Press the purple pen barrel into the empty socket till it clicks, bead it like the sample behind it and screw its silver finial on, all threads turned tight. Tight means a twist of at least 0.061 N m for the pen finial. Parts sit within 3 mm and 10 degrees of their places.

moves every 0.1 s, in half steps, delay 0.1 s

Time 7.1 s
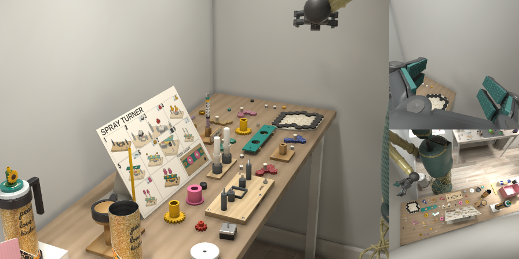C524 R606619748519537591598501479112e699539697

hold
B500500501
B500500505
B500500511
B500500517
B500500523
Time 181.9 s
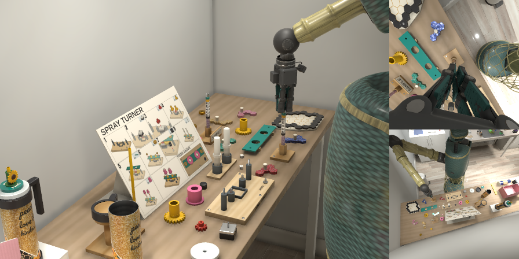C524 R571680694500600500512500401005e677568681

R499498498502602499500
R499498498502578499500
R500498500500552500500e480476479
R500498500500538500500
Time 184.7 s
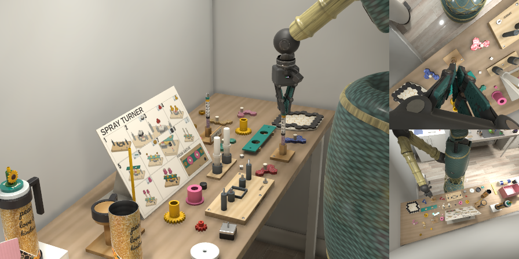C524 R571680694499600500401499488005e657546660

hold
hold
R500500500500516500500
R498500501500530500500e484490486
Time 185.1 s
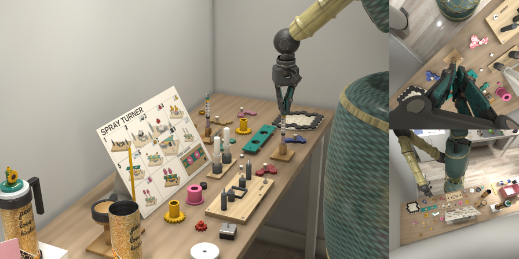C524 R571680694499600500400499494005e655544659

R498500501500524500500
hold
hold
hold
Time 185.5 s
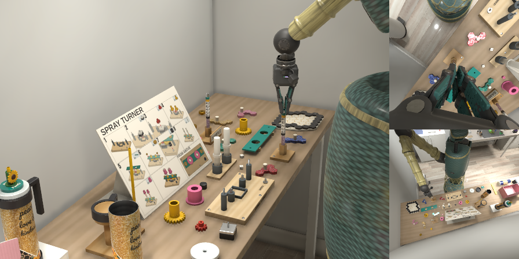C524 R571680694499600500400499508005e653543657

hold
hold
R500500500502514499500
R502500499502524499500
R500498500500518500500
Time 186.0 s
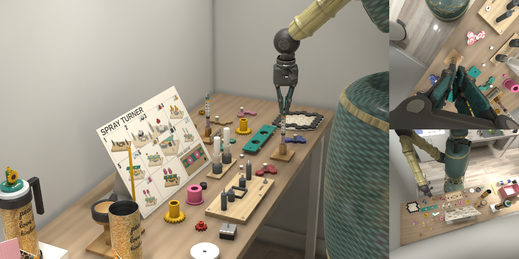C524 R571680694500600500401500514005e652543656

R500498500500508500500
hold
hold
R499500498500486500500
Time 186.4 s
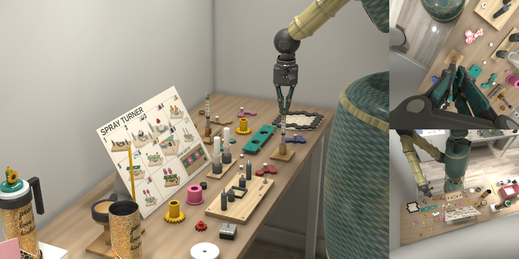C524 R571680694499600500402499520005e651542654

R499500498500476500500e518510517
R499500498500482500500
R500500500500492500524
hold
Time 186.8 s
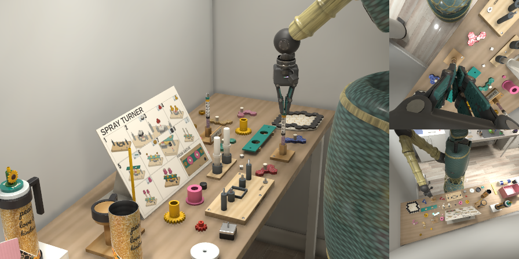C524 R571680694499600500400499508006e653543656

hold
hold
R500494500500500500520
R499476498
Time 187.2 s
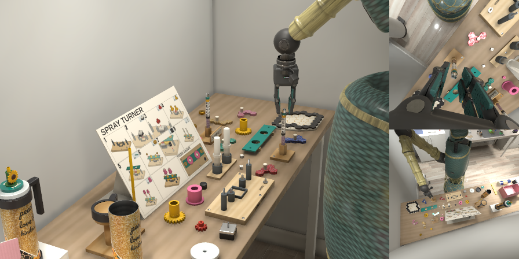C524 R571680694500600500400500507033e653543657

R501456495
R512436481e543480467
R525426464e559474455
R541432445e566470443
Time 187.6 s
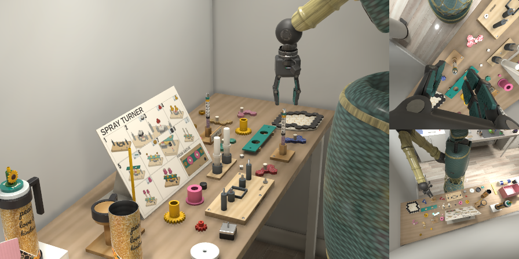C524 R573670692499600500400499508050e658540652

R550444432e569470437
R549452430e568476438
R546458437e564480443
R535468450e553490461
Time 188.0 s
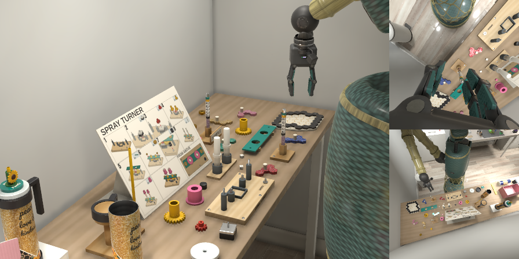C524 R583658678499600501400499507050e673534639

R524478467e551506492
R511490484e536512509
Re513508511
hold
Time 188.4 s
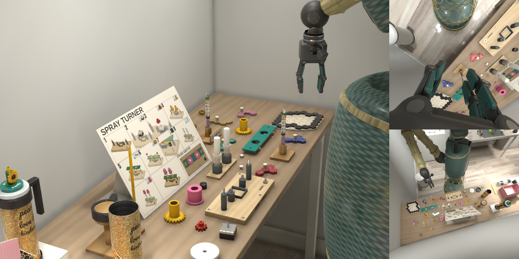C524 R588654672499600501400499507050e684534635

hold
hold
hold
R500502500
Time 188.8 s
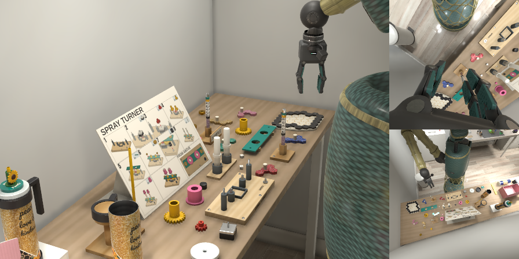C524 R588654672499600500400499507050e684534636

hold
hold
hold
hold
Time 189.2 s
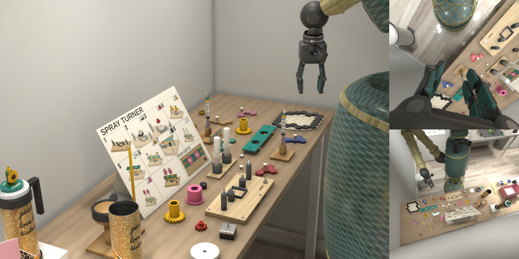C524 R588654672500600500400499507050e684534636

hold
hold
hold
hold
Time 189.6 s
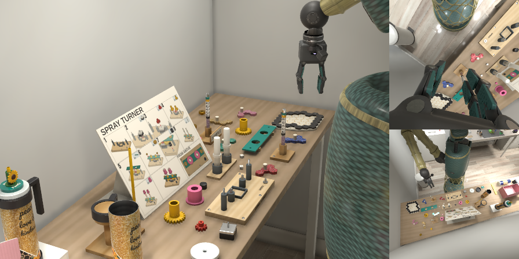C524 R588654672500600500400500507050e684534636

done
